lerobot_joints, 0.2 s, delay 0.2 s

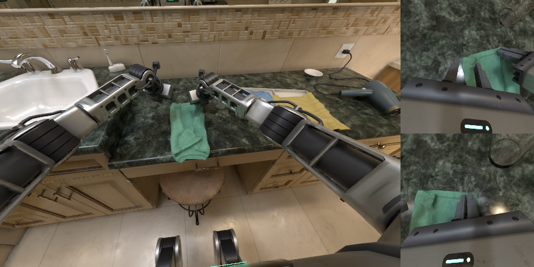R joints 66 4 -61 41 -137 52 17, 701 -52 19, 58 18 -79, 31 -95 1, 4. L joints 67 15 -61 58 -127 58 11, 682 76 64, 55 -27 -79, -43 -90 0, 35. Torso joints 316. Base. Head -6 48. Camera 118 -8 433, 67 -7 -74, -10 -99 0
{"right_j1.pos": 66.0, "right_j2.pos": 4.1, "right_j3.pos": -60.6, "right_j4.pos": 41.5, "right_j5.pos": -136.8, "right_j6.pos": 52.4, "right_j7.pos": 17.3, "right_grip.pos": 4, "left_j1.pos": 66.9, "left_j2.pos": 15.4, "left_j3.pos": -61.1, "left_j4.pos": 58.1, "left_j5.pos": -127.5, "left_j6.pos": 58.3, "left_j7.pos": 11.3, "left_grip.pos": 32, "t1.pos": 316.2, "forward.pos": 0.0, "left.pos": 0.0, "turn_left.pos": 0.0, "pan.pos": -5.9, "tilt.pos": 47.9}

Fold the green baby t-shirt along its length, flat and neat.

{"right_j1.pos": 63.6, "right_j2.pos": 7.4, "right_j3.pos": -54.8, "right_j4.pos": 40.6, "right_j5.pos": -121.1, "right_j6.pos": 46.6, "right_j7.pos": -5.2, "right_grip.pos": 5, "left_j1.pos": 67.4, "left_j2.pos": 11.4, "left_j3.pos": -62.6, "left_j4.pos": 55.0, "left_j5.pos": -132.8, "left_j6.pos": 58.2, "left_j7.pos": 19.3, "left_grip.pos": 32, "t1.pos": 316.1, "forward.pos": 0.0, "left.pos": -0.1, "turn_left.pos": 0.0, "pan.pos": -5.9, "tilt.pos": 47.9}
